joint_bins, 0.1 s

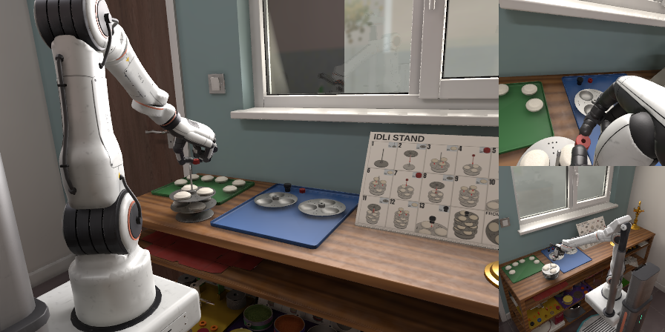R joints -32 -3 122 -60 42 99, 579 225 1010, 24 31 -92, 81 -59 2, 6, tips 25 47 154, 25 84 157, 9 64 89, -14 61 80, -31 60 73. Torso joints 461. Base. Camera -337 -601 1312, 80 54 -25, 54 -84 -6

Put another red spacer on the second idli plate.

126 127 128 129 130 127 0 128 128 128 128 128 128 128 128 128 128 128 128 128 128 128 128 128 128 128
